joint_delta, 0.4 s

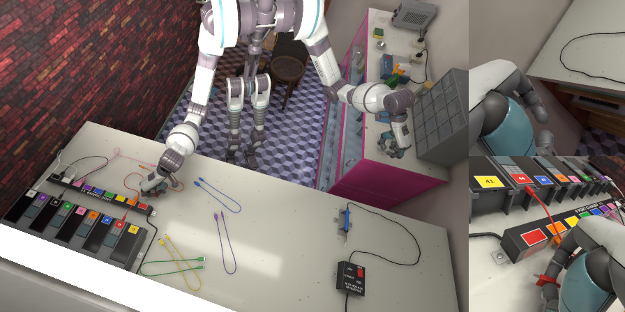R joints 17 15 22 101 -22 -95 62, 549 -612 25, 10 0 -99, 1 -100 0, 0, tips 24 46 132, 28 69 135, 9 56 79. L joints 24 31 10 113 21 -97 18, 622 482 202, 0 1 -100, -94 -34 -1, 2, tips 24 -42 133, 27 -75 135, 9 -54 93. Torso joints 568. Base. Camera 1010 -382 1102, -48 15 -86, 22 97 5

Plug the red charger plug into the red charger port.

R431568496528726628281500t501510495i501491495m500500501 L501500500501500499500501t500500500i499500499m500500501 B500500500
